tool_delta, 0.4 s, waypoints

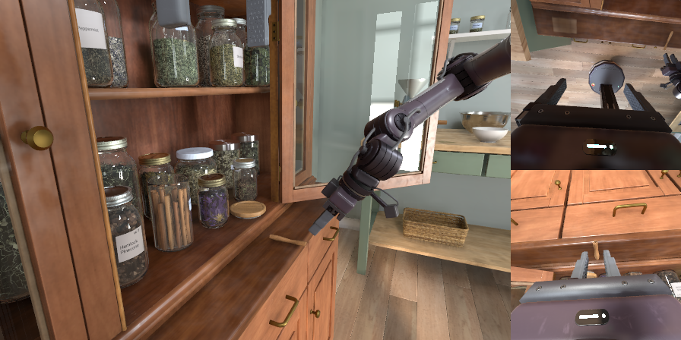R 137 310 645, -52 81 27, -46 0 -89, 28. L -24 -54 271, 0 100 0, 47 0 88, 110. Camera 342, -1 26 97, 100 2 0

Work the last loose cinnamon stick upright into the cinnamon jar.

R499502555500500500494 L500500500500500500500
